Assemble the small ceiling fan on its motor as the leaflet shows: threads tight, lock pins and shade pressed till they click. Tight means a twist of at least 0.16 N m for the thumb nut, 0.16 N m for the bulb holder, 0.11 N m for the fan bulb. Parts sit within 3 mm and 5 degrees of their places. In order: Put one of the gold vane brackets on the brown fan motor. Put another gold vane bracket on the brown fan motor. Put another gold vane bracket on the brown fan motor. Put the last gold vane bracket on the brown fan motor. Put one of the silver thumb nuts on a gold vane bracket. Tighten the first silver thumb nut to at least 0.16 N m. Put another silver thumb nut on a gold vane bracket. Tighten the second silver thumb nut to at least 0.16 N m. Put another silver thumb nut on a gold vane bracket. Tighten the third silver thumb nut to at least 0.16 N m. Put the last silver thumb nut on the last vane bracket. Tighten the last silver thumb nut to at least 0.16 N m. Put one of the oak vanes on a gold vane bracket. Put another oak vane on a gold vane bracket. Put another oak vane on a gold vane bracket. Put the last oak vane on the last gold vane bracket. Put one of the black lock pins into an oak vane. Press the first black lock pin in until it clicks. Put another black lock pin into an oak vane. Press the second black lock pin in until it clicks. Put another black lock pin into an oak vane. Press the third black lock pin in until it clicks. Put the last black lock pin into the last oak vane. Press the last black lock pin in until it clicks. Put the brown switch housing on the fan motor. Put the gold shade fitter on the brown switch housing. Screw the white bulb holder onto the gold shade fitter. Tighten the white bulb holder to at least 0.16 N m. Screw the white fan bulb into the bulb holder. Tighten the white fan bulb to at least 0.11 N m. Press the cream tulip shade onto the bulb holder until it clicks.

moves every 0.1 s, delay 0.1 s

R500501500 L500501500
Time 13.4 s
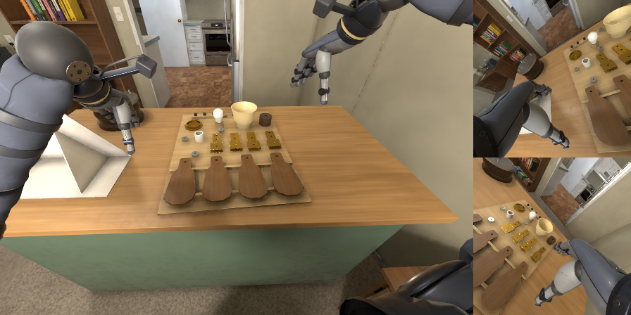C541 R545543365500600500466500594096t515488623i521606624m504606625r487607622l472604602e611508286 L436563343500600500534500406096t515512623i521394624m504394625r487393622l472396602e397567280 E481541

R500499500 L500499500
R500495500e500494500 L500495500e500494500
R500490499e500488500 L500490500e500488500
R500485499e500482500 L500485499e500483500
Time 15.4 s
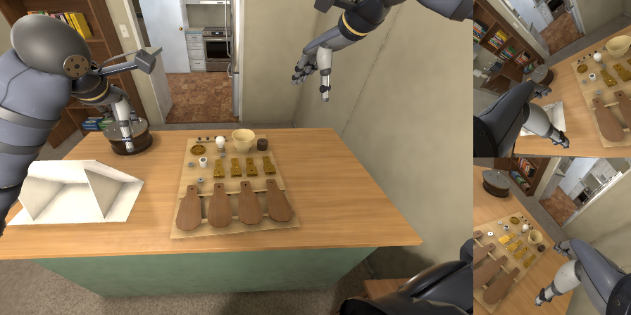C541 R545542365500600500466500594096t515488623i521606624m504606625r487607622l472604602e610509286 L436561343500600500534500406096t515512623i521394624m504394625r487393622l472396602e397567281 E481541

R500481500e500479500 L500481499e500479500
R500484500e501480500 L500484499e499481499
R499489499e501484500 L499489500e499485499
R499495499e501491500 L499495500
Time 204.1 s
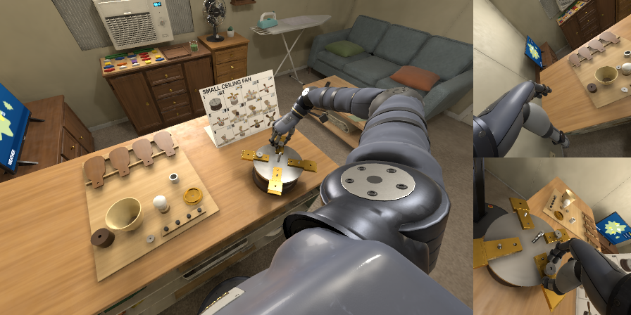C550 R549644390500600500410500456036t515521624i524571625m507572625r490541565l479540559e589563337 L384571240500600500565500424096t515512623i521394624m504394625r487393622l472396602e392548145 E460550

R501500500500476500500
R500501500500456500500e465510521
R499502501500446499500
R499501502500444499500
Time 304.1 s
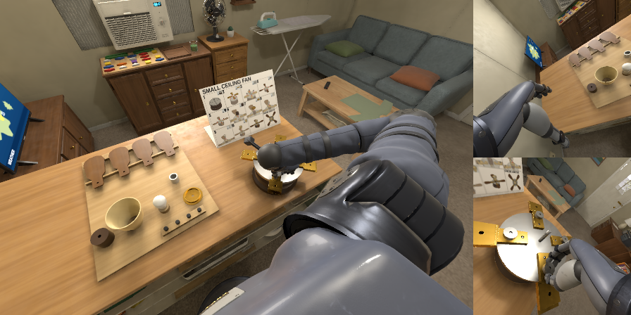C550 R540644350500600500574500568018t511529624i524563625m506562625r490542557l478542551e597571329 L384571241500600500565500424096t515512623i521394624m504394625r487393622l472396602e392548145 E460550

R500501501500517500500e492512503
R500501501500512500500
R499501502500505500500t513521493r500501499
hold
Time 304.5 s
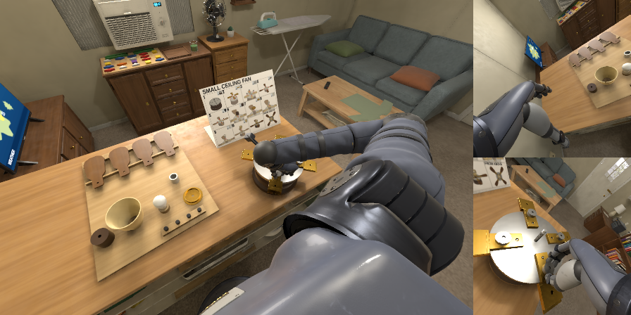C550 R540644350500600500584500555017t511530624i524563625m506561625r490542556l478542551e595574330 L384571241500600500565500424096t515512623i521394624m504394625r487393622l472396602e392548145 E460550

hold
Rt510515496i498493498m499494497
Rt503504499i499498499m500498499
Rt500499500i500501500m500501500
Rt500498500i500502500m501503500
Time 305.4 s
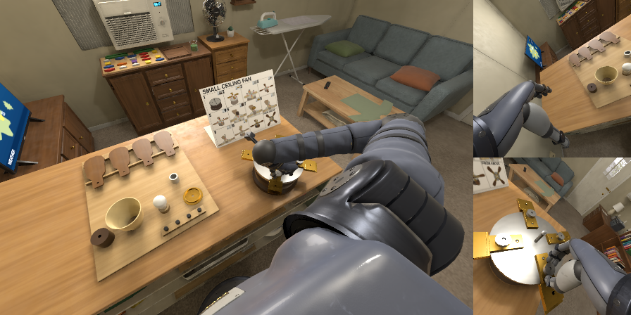C550 R540644350500600500584500554026t510525624i524567625m506566625r490543556l478542551e594574330 L384571240500600500565500424096t515512623i521394624m504394625r487393622l472396602e392548145 E460550

Rt503497500r500499505l500498504
Rt502500500i499501500
Rr500500502l501498503
Rr500500502l501499503
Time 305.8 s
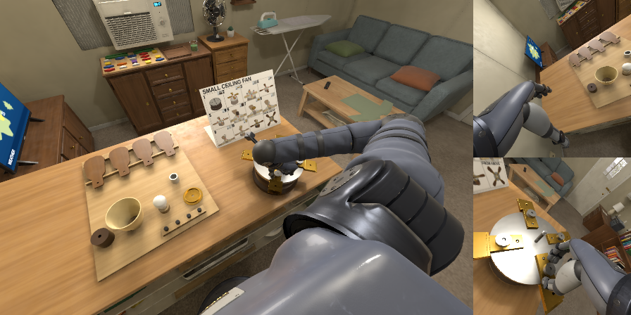C550 R540644350500600500584500554037t515520624i524572625m506573625r490541561l478539555e594575330 L384571240500600500565500424096t515512623i521394624m504394625r487393622l472396602e392548145 E460550

Rr500500502
Rr500500502
Rr500500502l500500501
R500501500500495500500
R500501500500478500500r500500502l500501501
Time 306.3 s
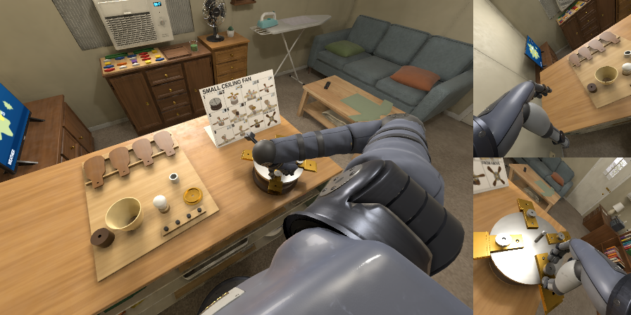C550 R540644350500600500584500554036t515521624i523572625m506573625r490541564l479538558e594574330 L384571240500600500565500424096t515512623i521394624m504394625r487393622l472396602e392548145 E460550

R500501499501461500500r500499501
R500501499501453500500
R500501499500452500500
R500500499500452500500
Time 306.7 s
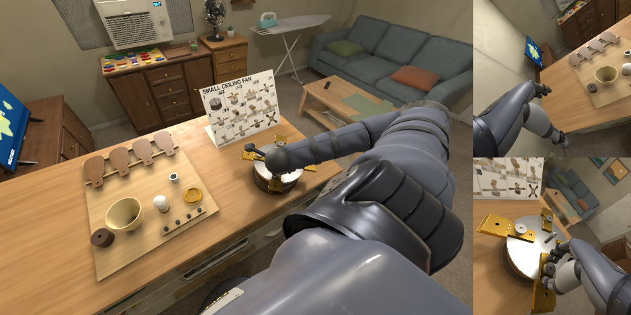C550 R540645350500600500549500587036t515521624i523572625m506573625r490540566l478539559e600562328 L384571240500600500565500424096t515512623i521394624m504394625r487393622l472396602e392548145 E460550

R499500499500456501500t500504500i500496500m500496500
R500501499500473501500
Rt500504500i500496500m500496500
R500501500500499500500t500503500i500496500m500496500
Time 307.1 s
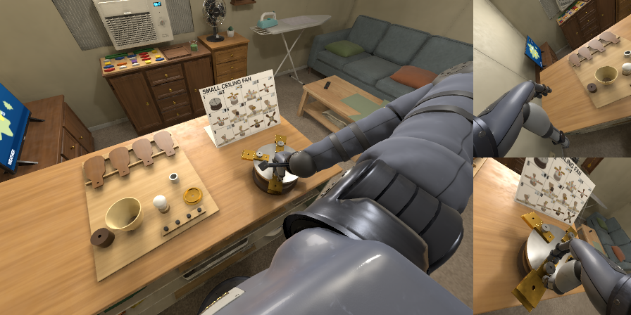C550 R540644350500600500493500600031t515524624i523569625m506570625r490540566l478539559e602544326 L384571240500600500565500424096t515512623i521394624m504394625r487393622l472396602e392548145 E460550

R500501501500500500500t500503500i500496500m500496500
Rt500503500i500496500m500496500
Rt500503500i500496500m500496500
Rt500499500i500501500m500496500
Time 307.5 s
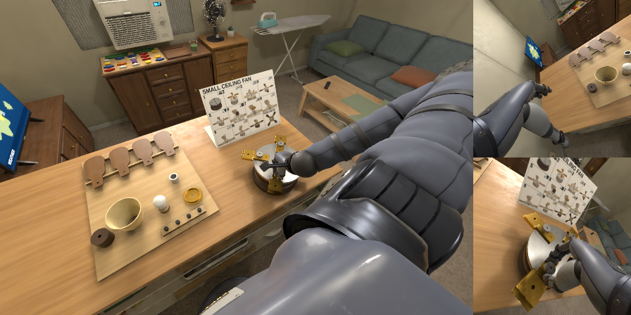C550 R540645350500600500492500600023t515527624i524565625m506565625r490540566l478539559e602543326 L384571240500600500565500424096t515512623i521394624m504394625r487393622l472396602e392548145 E460550

Rt500501500i500499500m501500500
Rt501509498i499496499m500497499r500500499l501500499
R500501499t501517496i499492498m500494497r500500497l501500497
Rt501514496i499494498
R500501500500504500500t501513497i499492498m500493498r500500497l501500497
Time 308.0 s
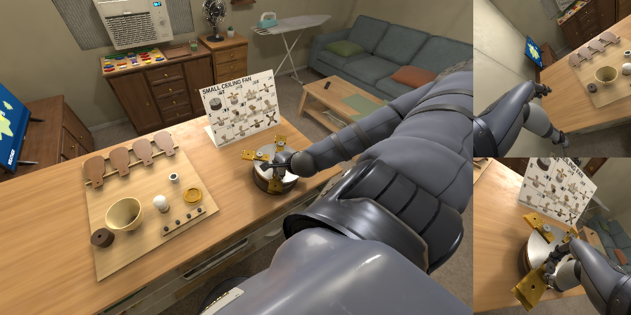C550 R540644350500600500492500600020t515529624i523564625m506564625r490540564l479539557e602543326 L384571240500600500565500424096t515512623i521394624m504394625r487393622l472396602e392548145 E460550

R500501500500518500500m499493498r500500497l500500498
R500501501500533500500t502513497l500500498
R500501501500539500500i499493498m499493497r500500497l500500498
R501501500500540500500t506516495m500492496l500501498
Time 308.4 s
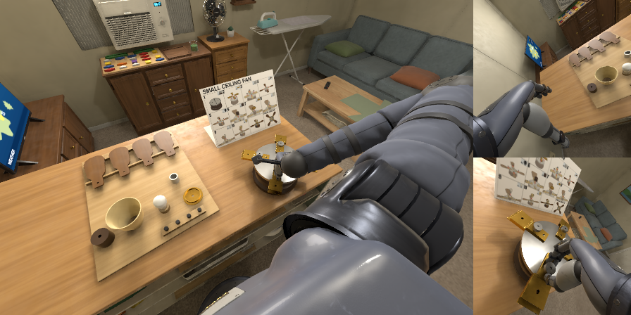C550 R540644350499600500525500597020t513528624i524562625m506564626r490540561l479539555e602551327 L384571240500600500565500424096t515512623i521394624m504394625r487393622l472396602e392548145 E460550

R502501499500541499500t505518495i499494498m500490496r500501497l500501498
R502501499500537499500t506519494i498493498m500489496l500501498
R502501499500522499500t508519494i498491497r500501498
Rm499492497r500501499l500501499
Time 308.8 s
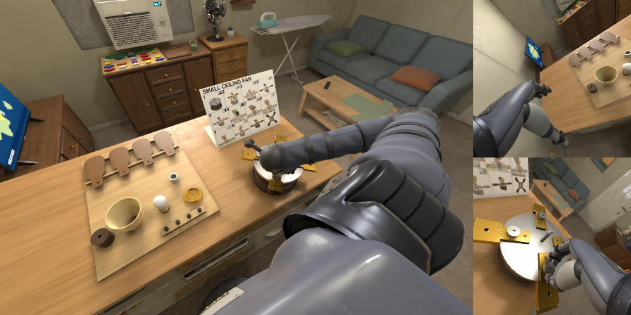C550 R540644350500600500572500569018t511530624i524563625m506562625r490540558l478541552e597569329 L384571240500600500565500424096t515512623i521394624m504394625r487393622l472396602e392548145 E460550

Rt509518494
hold
Ri497490497r499501499
hold
R500501501500506500500t510518495r500501499
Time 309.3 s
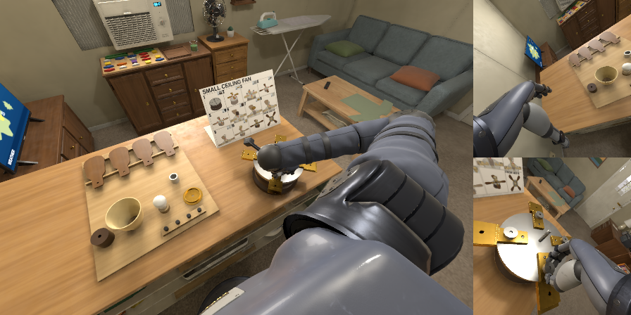C550 R540645350500600501573499568018t512530623i524563625m505562625r490542557l478541551e596571329 L384571240500600500565500424096t515512623i521394624m504394625r487393622l472396602e392548145 E460550

R500501501500516500500e493509504
R499501501500516500500
R499501501500508500500t511519494i498489496r500501500
hold
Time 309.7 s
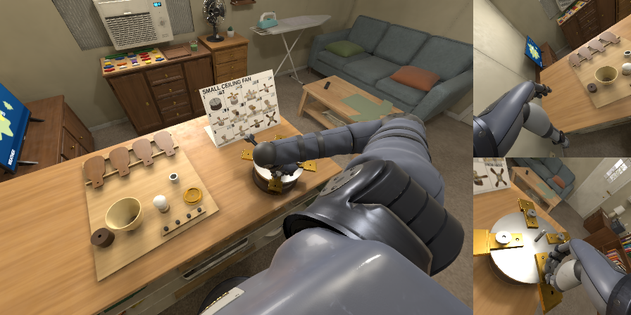C550 R540645350501600500583499555017t511530624i524563625m505561625r490542556l478541551e594574330 L384571241500600500565500424096t515512623i521394624m504394625r487393622l472396602e392548145 E460550

hold
Rt509513496i498492497m500496498
Rt503504499i499498499m500499499
Rt500499500i500501500m500501500
Rt500498500i500502500m500502500
Rt501497500i500503500m500504500
Rt501496500i500504500m500506500r500499500
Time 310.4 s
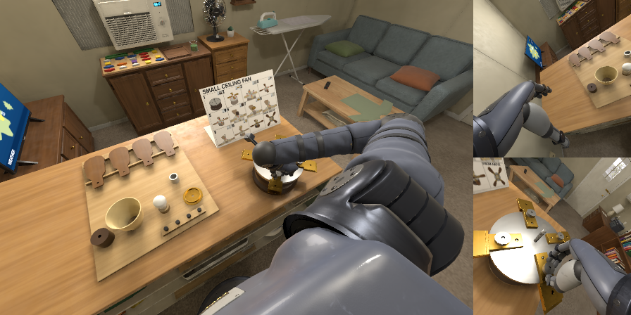C550 R540645350501600500584499554021t510528624i524566625m505562624r490543556l478541551e594574330 L384571240500600500565500424096t515512623i521394624m504394625r487393622l472396602e392548145 E460550

Rt504492500i500506500m501510500r500500503l500499504
Rt504494501m501508501r500498506l500499503
R500501500t503497501m501504501r500499504l501498506
Rr500497504
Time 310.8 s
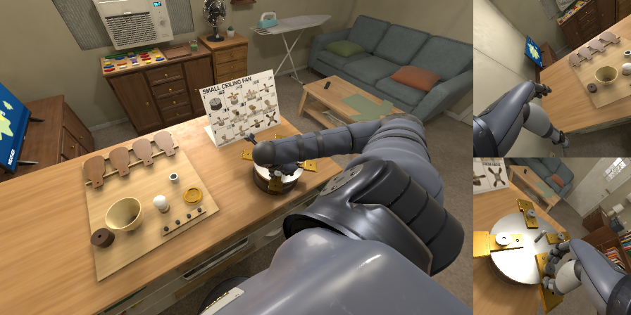C550 R540644350501600500584499554036t514520624i524571625m506572625r490541560l478540554e594574330 L384571240500600500565500424096t515512623i521394624m504394625r487393622l472396602e392548145 E460550

R500498500t501501500r500498503l501499504
R500485500r500499503l500500502
R500469500
R500454500r500501502l500500501
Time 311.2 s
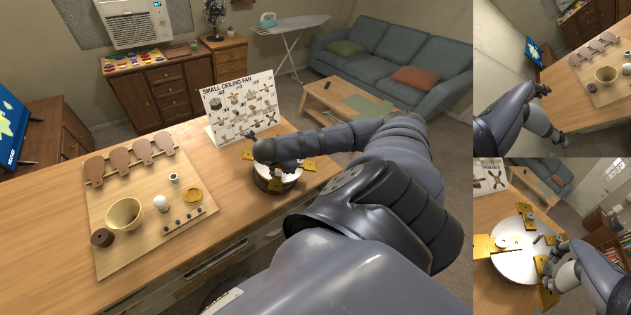C550 R540640350500600501584499554036t515521624i524572625m506572625r490539564l479539559e594573330 L384571240500600500565500424096t515512623i521394624m504394625r487393622l472396602e392548145 E460550

R500449500
R501462499
R500479499e501485502
R500486501e499485503
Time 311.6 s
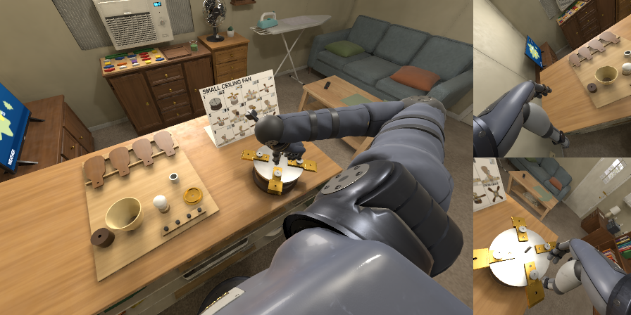C550 R540621350500600501584499554036t515521624i524572625m506572625r490540566l479539560e597564331 L384571241500600500565500424096t515512623i521394624m504394625r487393622l472396602e392548145 E460550

R500487502e500484503
R500489500e501489501
Re501494501
hold
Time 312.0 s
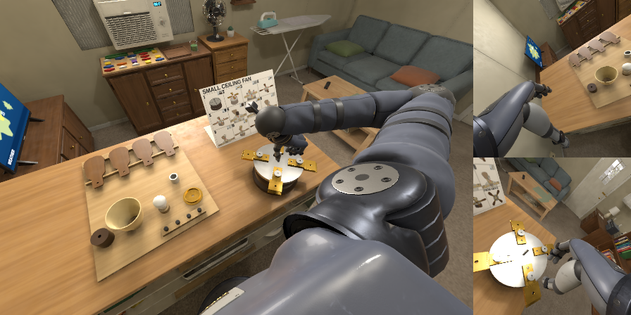C550 R540616350500600500584499554036t515521624i524572625m506572625r490540566l479539560e597558331 L384571240500600500565500424096t515512623i521394624m504394625r487393622l472396602e392548145 E460550

hold
hold
R500499501 L500500500
R500493500e501493499 L500494500e499495501
R500485500e501484499 L500485500e499486501
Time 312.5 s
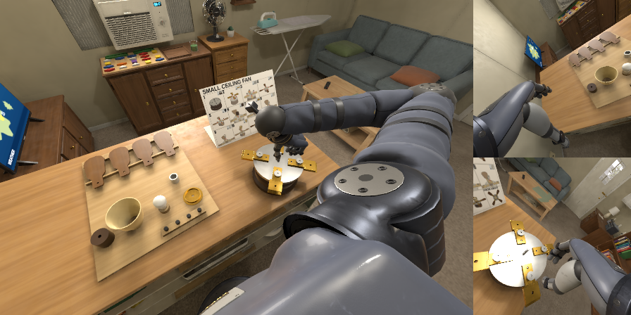C550 R540616350500600500584499554036t515521624i524572625m506572625r490540566l479539560e597557332 L384571240500600500565500424096t515512623i521394624m504394625r487393622l472396602e392548145 E460550

R500479500e501478500 L500478500e499479501
R500476500e500477500 L500476499e498478502
R500476500e501477500 L500477500e498479502
R500480500e500478500 L500480500e500478500
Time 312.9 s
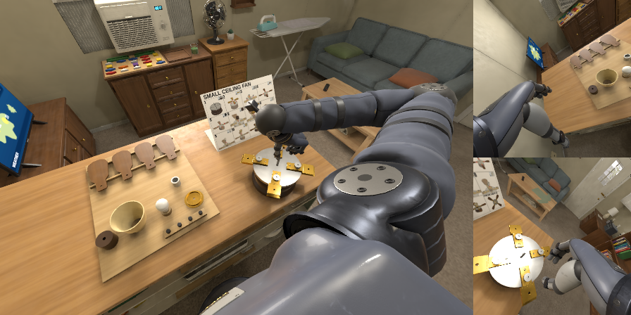C550 R540615350500600500584499554036t515521624i524572625m506572625r490540566l479539560e597557332 L384570240500600500565500424096t515512623i521394624m504394625r487393622l472396602e391548145 E460550

R500488500e500482500 L500487500e502479498
hold
hold
hold
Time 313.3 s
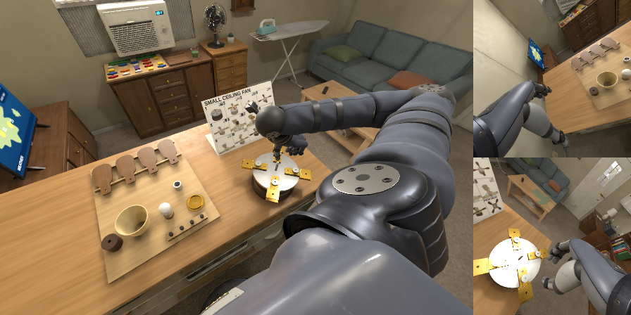C550 R540617350500600500584499554036t515521624i524572625m506572625r490540566l479539560e597558332 L384571241500600500565500424096t515512623i521394624m504394625r487393622l472396602e392548145 E460550

R500500500
hold
hold
hold
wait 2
